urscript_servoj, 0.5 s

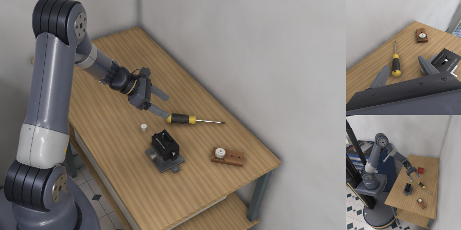R joints -36 41 99 -73 54 -54, 531 126 113, 61 -51 -60, -61 -79 6, 79. Torso joints 456. Base. Camera -57 -607 997, 46 54 -70, 78 -62 4
servoj([-0.6222, 0.7200, 1.7248, -1.2820, 0.9414, -0.9470])
rq_move(72)
set_torso([0.456])
set_base([0.000, 0.000, 0.0000])

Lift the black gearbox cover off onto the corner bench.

servoj([-0.4633, 0.2870, 2.2570, -1.7358, 0.5880, -0.8787])
rq_move(47)
set_base([0.000, 0.000, -0.0005])
